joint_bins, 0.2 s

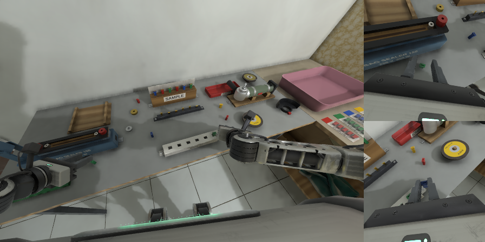R joints 31 55 -74 134 -6 -93 -84, 386 -242 85, 71 -28 -64, -36 -93 0, 17. L joints 9 100 -66 130 -34 -22 -70, 324 344 69, 67 -22 -70, -31 -95 0, 36. Torso joints 431. Base. Head -6 52. Camera 115 -8 516, 61 -6 -79, -10 -99 0

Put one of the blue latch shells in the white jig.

136 131 119 140 129 158 97 0 128 128 128 128 128 128 128 84 128 128 128 128 128 128
